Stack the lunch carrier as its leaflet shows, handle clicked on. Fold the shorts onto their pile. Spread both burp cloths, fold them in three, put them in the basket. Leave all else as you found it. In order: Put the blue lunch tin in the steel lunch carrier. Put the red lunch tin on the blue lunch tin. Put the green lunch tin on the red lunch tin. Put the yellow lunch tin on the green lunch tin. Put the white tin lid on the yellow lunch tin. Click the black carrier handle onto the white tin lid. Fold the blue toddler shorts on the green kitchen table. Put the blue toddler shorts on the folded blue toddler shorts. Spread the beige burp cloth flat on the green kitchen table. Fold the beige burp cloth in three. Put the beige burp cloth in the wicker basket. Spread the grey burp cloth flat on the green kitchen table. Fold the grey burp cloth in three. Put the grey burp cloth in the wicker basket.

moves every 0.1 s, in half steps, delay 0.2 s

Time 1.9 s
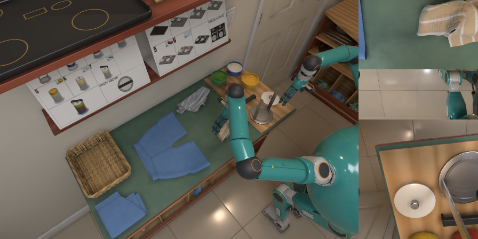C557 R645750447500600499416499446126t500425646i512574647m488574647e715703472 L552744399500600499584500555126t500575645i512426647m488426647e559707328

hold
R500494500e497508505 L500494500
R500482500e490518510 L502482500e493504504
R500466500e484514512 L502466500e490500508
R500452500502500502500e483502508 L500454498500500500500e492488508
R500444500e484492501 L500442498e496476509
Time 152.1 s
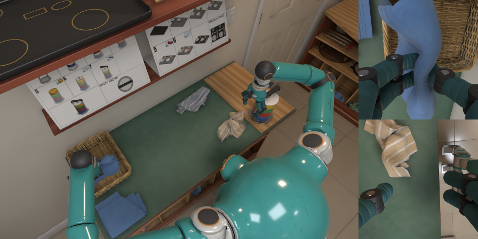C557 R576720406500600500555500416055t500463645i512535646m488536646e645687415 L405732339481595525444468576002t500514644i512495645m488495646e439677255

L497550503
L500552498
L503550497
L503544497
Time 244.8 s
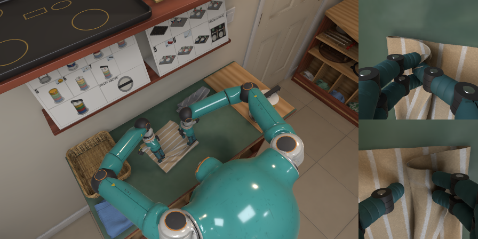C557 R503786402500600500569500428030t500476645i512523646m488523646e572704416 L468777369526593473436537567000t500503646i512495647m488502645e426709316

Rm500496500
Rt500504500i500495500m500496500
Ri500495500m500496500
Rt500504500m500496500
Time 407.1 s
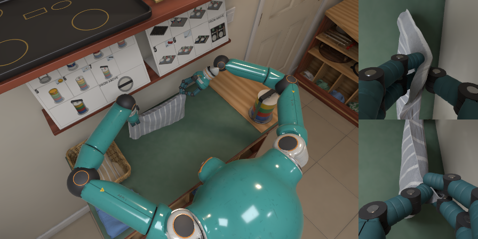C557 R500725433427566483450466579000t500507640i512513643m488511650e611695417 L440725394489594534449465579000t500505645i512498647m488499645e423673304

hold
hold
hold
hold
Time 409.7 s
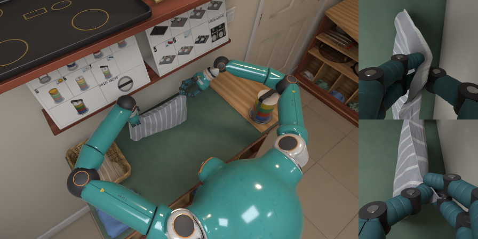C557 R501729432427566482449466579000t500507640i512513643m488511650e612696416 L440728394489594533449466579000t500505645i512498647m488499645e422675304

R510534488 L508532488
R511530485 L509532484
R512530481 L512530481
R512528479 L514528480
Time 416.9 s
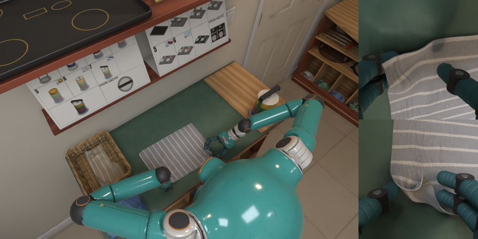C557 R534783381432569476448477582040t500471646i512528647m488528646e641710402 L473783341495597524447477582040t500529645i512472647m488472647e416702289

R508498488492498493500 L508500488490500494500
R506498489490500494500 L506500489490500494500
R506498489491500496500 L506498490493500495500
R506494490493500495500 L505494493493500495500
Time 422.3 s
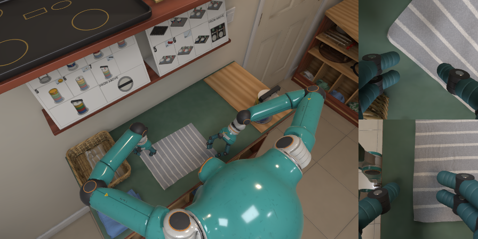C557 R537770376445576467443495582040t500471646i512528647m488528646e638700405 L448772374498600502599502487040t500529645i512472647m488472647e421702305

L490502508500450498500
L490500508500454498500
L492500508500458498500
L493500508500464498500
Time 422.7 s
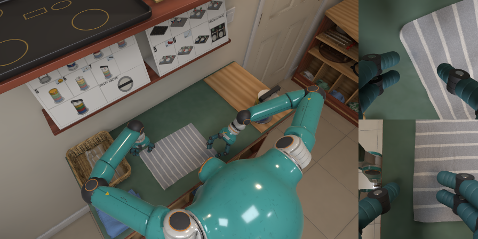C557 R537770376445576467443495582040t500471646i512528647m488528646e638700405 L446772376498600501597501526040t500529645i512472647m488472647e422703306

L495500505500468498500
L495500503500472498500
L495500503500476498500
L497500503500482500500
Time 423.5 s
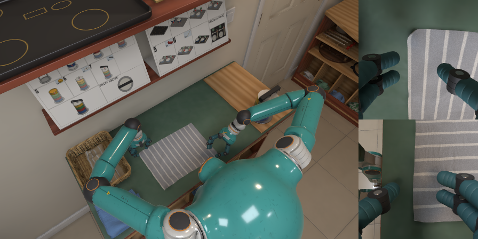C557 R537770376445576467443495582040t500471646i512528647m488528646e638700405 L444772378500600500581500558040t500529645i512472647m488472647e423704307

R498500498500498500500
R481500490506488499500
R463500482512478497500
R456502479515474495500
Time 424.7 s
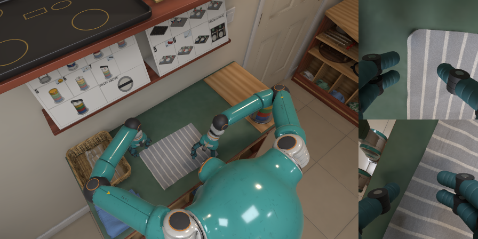C557 R516771365466587465412484545040t500471646i512528647m488528646e603709416 L444772378500600500581500558040t500529645i512472647m488472647e423704307

R456502475514472497500
R458500475514474497500
R456500475516472497500
R456502475516472497500
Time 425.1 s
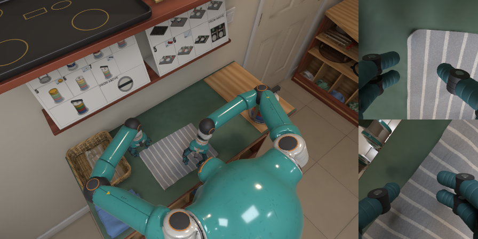C557 R507771359476592468404483523040t500471646i512528647m488528646e584710416 L444772378500600500581500558040t500529645i512472647m488472647e423704307

R458500475514472497500
R458500475514472497500
R458502475514472497500
R458502475514472497500
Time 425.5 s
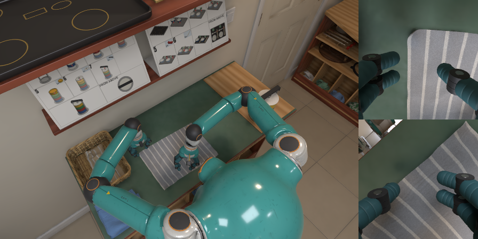C557 R498772354485595474401484500040t500471646i512528647m488528646e566708412 L444772378500600500581500558040t500529645i512472647m488472647e423704307

R458500475514472497500
R457500473516472497500
R457502473516472497500
R458502475514472497500
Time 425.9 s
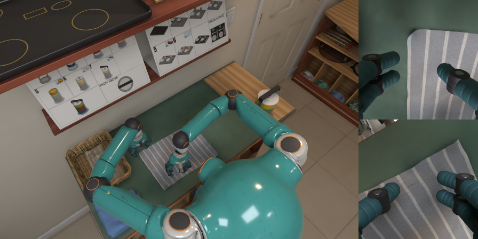C557 R488772348492598483403488477040t500471646i512528647m488528646e550705405 L444772378500600500581500558040t500529645i512472647m488472647e423704307

R458500475514472497500
R458500475514472497500e442480449
R457502473514472497500
R460502476514474497500
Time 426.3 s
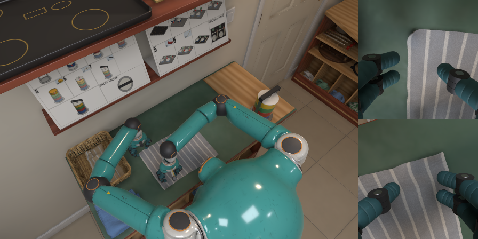C557 R479772343498600492410495456040t500471646i512528647m488528646e537702394 L444772378500600500581500558040t500529645i512472647m488472647e423704307

R467502479512478497500
R481500488506486499500
hold
hold
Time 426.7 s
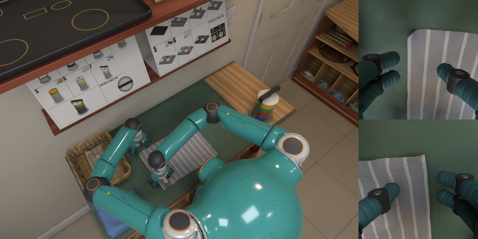C557 R472773339501600500419501442040t500471646i512528647m488528646e529700385 L444772378500600500581500558040t500529645i512472647m488472647e423704307

hold
R501514504500500502500 L497514503
R500528508 L493528508
R503534512 L494536511500498500500
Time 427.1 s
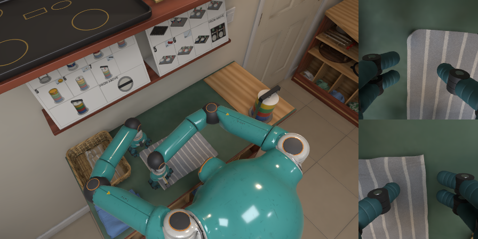C557 R472774339500600500419500441040t500471646i512528647m488528646e529701385 L444773378500600500581500558040t500529645i512472647m488472647e423705307

R502532510498498500500 L494534511
R502528508 L495530507
R501522506 L497526507498498502500
R500518502 L497522505
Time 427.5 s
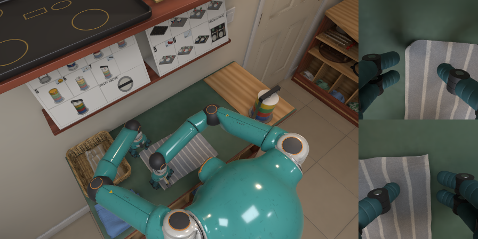C557 R473781341500600499420499441040t500471646i512528647m488528646e530705386 L443780380500600500581500559040t500529645i512472647m488472647e425709309

R500516502 L500518502500500500500
R500514500 L500516500e500500500
R500514500 L500514500
R500514500 L500514500
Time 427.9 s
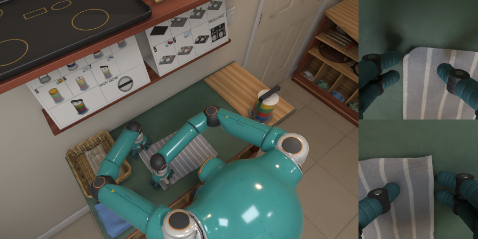C557 R473784342500600499420499441040t500471646i512528647m488528646e530707386 L442784381499600499580501560040t500529645i512472647m488472647e426710310

R500514500 L500514500
R500508500 L500508500
L500502500
hold
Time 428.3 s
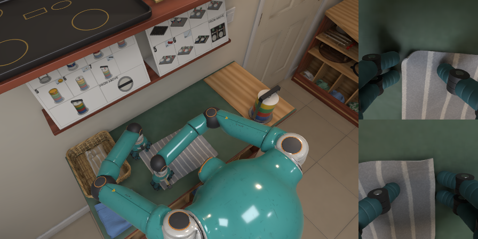C557 R473787342500600499420500441040t500471646i512528647m488528646e530709385 L442787381499600499580501560040t500529645i512472647m488472647e426711311

hold
R500504500 L500504498
L501504496t500499501
R500504498
L502504498
hold
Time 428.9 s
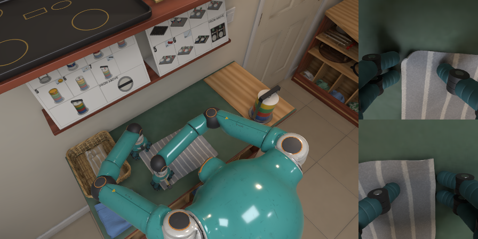C557 R473787342500600500420500441040t500471645i512528647m488528646e530709385 L443787381499600500580501560040t500529645i512472647m488472647e426711310

R500504500i500499500
Rt500504500i500496500m500496500 Lt500495500i500504500m500504500
Rt500505500i500495500m500495500 Lt500494500i500505500m500505500
Ri500495500 L499506496i500505500m500505500
Rt500501500i500495500m500495500 Lt500499499i500505500m500505500
Rt500499500i500495500m500495500 Li500505500m500505500
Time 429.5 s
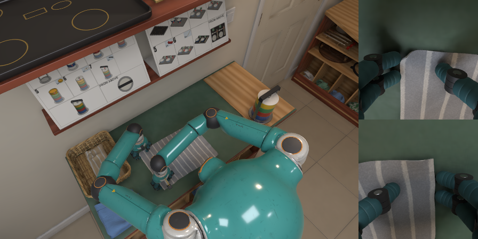C557 R473787342500600500420500441036t500472646i512525647m488524646e530709385 L443787381500600500580500560034t500526646i512475647m488475647e426712310

Ri500495500m500495500 Li500505500m500505500
Ri500495500m500495500 Li500505500m500505500
Ri500495500m500495500 Lt500500501i500505500m500505500
Ri500495500m500495500 Li500505500m500505500
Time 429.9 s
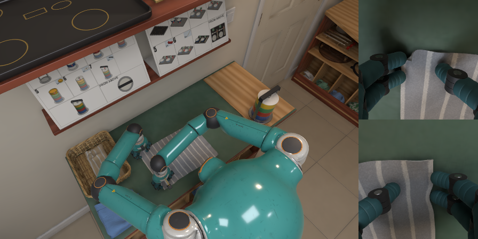C557 R473787342500600500420500440032t500471646i512520647m488519647e530709385 L443787381500600500580500560031t500528645i512481647m488480647e426712310

Ri500495500m500495500 Li500505500m500505500
Ri500494500m500495500 Li500505500m500505500
Ri500494500m500495500 Li500505500m500505500
Ri500494500m500495500 Li500505500m500505500
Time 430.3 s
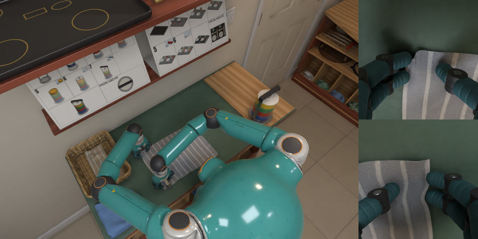C557 R473787342500600500420500440027t500471646i512516647m488514647e530709385 L443787381500600500580500560025t500528646i512486647m488484647e426712310

Ri500493499m500495500 Li500505500m500506500
Ri500493499m500494500 Li500505500m500506500
Ri500493499m500494500 Li500506500m500506500
Ri500494500m500494500 Li500506500m500506500
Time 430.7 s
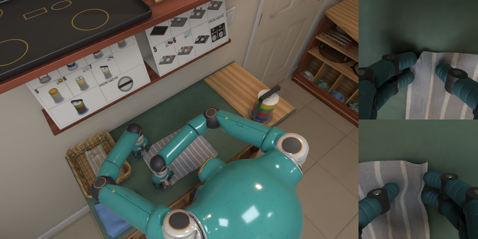C557 R472787342500600499420499441023t500470646i512512647m488510647e530709385 L443787381500600500580500560020t500528646i512492647m488490647e426712310

Ri500495500m500493499 Li500506500m500506500
R502506502500500500500i500495500m500493499 Lt500500499m500507499
Rt500501500i500499500m500497499 Lt500485495i500509495m500510495
Rt500513496i500491495m500490495 Lt500473490i500517490m500518490
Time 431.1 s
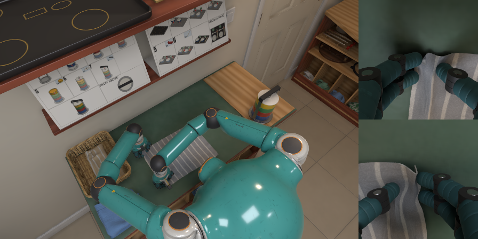C557 R472787341499600499420499440017t500471646i512505647m488506647e530709385 L443787381500600500580500560015t500529646i512497647m488495648e426711310

Rt500525491i500483490m500483490 Lt500466485i500522486m500522486
Rt500532486i500478486m500478486 Lm500518489
Ri500483490m500482490 Lt500477489m500517490
Li500516490
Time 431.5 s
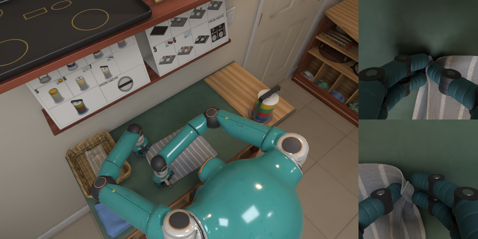C557 R473787342500600500420499440000t500483642i512496643m488496643e530709385 L443787380499600500580501560000t500515642i512505643m488504643e426712310

Rt500522490i500483491
Rm500483490 Lm500517489
Rt500523489i500483490 Lt500478489m500518489
Rm500482489
Ri500482489
hold
hold
Rt500524488
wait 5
R500492500 L500494502
R502484502 L502484502
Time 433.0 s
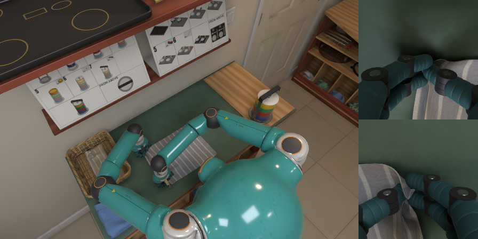C557 R473787342499600499420499440000t500483643i512495643m488495644e530709385 L443787380499600499580501560000t500514642i512507643m488504644e426712310

R502480502 L502480502
R502482502 L502480502
R502482502 L502480502t500478488
R502482502e499482506 L502482502
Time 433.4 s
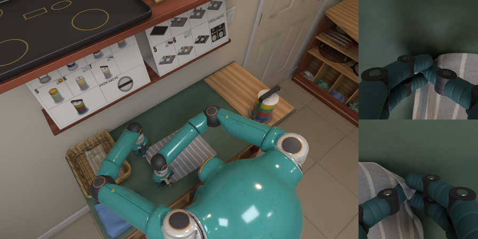C557 R473783342499600499420499440000t500484643i512494643m488494644e531707386 L443783381499600499580501560000t500514642i512506643m488504644e425710310

R502488502 L502490502
hold
hold
hold
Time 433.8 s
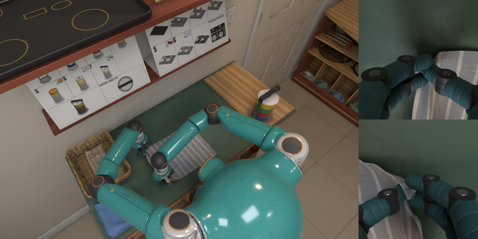C557 R474781342499600499420499441000t500484643i512494643m488494644e531704387 L444781381499600499580501560000t500514642i512507643m488504644e425709311

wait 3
Lt500482492i500509494m500511493
Lt500497499i500489501m500492500
Lt500511503i500471504m500473503
Lt500516503i500467503m500469502
Lt500518504i500474503m500471502
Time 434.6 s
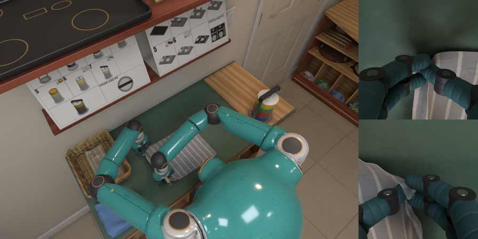C557 R474781342499600499420499440000t500484643i512494643m488494644e531704387 L443781381499600499580501560000t500513642i512498644m488497644e425709310

Lt500509501m500486500
Lm500495500
hold
Lm500501500
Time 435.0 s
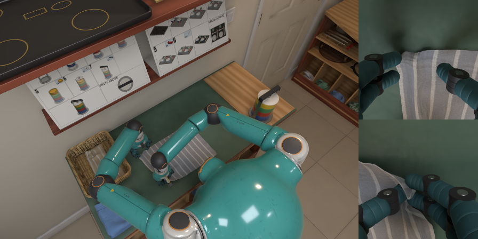C557 R474781342499600499420499440000t500484643i512494643m488494644e531704387 L443781381499600499580501560040t500529645i512473647m488471646e425709310

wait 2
L499506496500498500500
L500510490
L499512488500498500500
L497512488500496500500
L497514488
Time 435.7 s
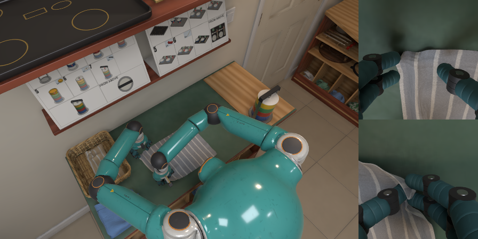C557 R474781342499600499420499440000t500484643i512494643m488494644e531705387 L444782380499600499580501560040t500529645i512473647m488472646e425710309

L497512488500498500500
L499508494500498500500
hold
hold
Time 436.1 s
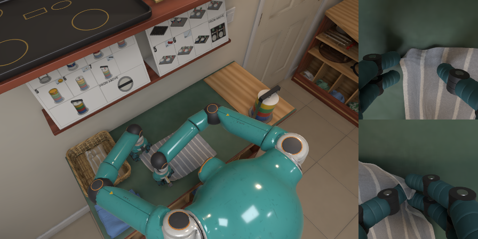C557 R474781342499600499420499440000t500484643i512494643m488494644e531705387 L443785377499600499578501562040t500529645i512473647m488472646e424711307

hold
L502504500
L502508498
L502512498
L502510498
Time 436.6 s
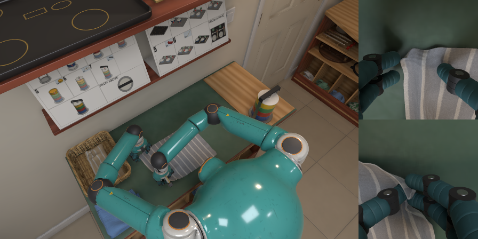C557 R474781342499600499420499441000t500484643i512494643m488494644e531705387 L443786377499600499578501562040t500529645i512473647m488472646e424711307

L502506500
hold
Lt500499500
hold
Lt500496500i500504500m500503500
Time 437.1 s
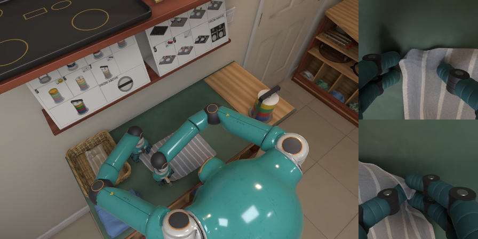C557 R474781342499600499420499441000t500484643i512494643m488494644e531705387 L443787377499600499578501562039t500529645i512472647m488472646e424712307

Lt500496500i500505500m500504500
Lt500496500
Lt500496500i500505500m500504500
Lt500496500i500506499m500504500
Lt500496500m500504500
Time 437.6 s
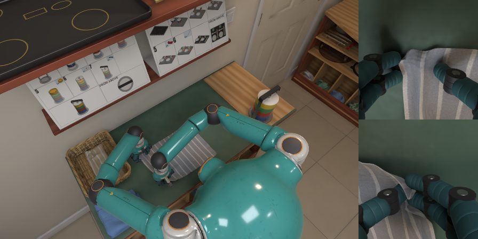C557 R474781342499600499420499440000t500484643i512494643m488494644e531705387 L443787377499600499578501563033t500525645i512473647m488476646e424712307

Lt500496500m500504500
Lt500496500i500504500m500504500
Lt500496500i500504500m500504500
Lt500495500m500504500
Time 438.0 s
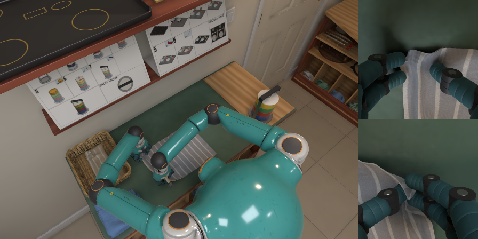C557 R474781342499600499420499441000t500484643i512494643m488494644e531705387 L444787377499600500578501562024t500521645i512479646m488480646e424712308

Lt500495500i500504500m500504500
L497504497t500495500i500504501m500504501
Lt500494500m500504501
Lt500494499i500504500m500505500
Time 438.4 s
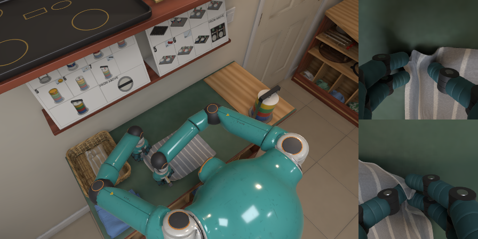C557 R474781342499600499420499440000t500484643i512494643m488494644e531704387 L444787377500600500578500562017t500518646i512483646m488485646e424712307

Lt500493499i500506499m500506499
Lt500493499m500506499
Li500505500m500506500
Lt500494499i500504500m500505500
